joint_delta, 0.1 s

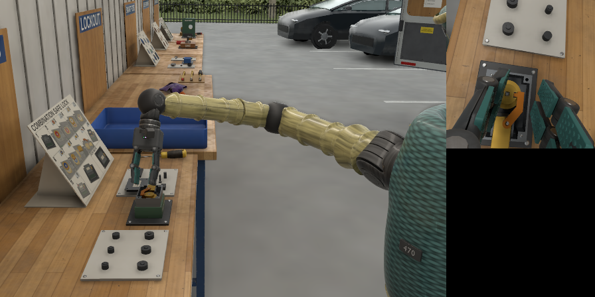R joints -42 87 -126 101 111 83 -49, 620 -625 120, 27 41 -87, 85 -53 1, 39. Torso joints 545. Base. Camera 961 608 660, -41 -85 -33, -90 43 2

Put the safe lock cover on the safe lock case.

R513502516510441527510514
